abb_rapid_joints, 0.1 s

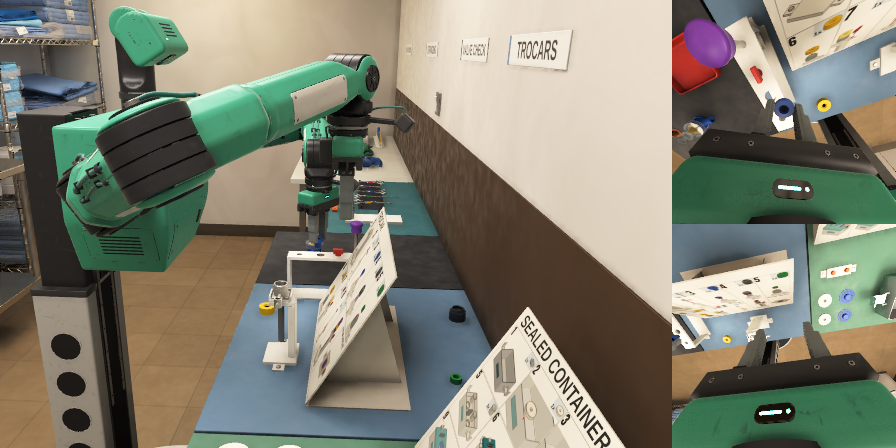R joints 123 54 -99 113 -65 100 -121, 487 -259 373, 0 -1 -100, 0 -100 1, 55. L joints 97 45 -97 131 93 -86 -128, 419 155 175, 0 0 -100, -55 -83 0, 28. Torso joints 678. Base. Camera 487 -1124 623, -2 95 -31, 100 3 2
T_ROB_R: MoveAbsJ [123.3,53.9,-98.6,112.7,-65.3,99.7,-120.7], vmax, fine, tool0;
T_ROB_R: g_MoveTo 55.1;
T_ROB_L: MoveAbsJ [97.0,45.3,-96.5,130.6,92.7,-85.8,-128.4], vmax, fine, tool0;
T_ROB_L: g_MoveTo 28.0;
Set_torso [678.2];
Set_base [0.0,0.0,0.0];

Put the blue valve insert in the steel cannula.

T_ROB_R: MoveAbsJ [123.2,54.0,-98.7,112.8,-65.4,99.5,-120.7], vmax, fine, tool0;
T_ROB_L: MoveAbsJ [98.7,36.7,-94.9,129.3,95.6,-86.0,-126.6], vmax, fine, tool0;
T_ROB_L: g_MoveTo 0.0;
Set_torso [679.7];
Set_base [-0.1,0.0,0.0];
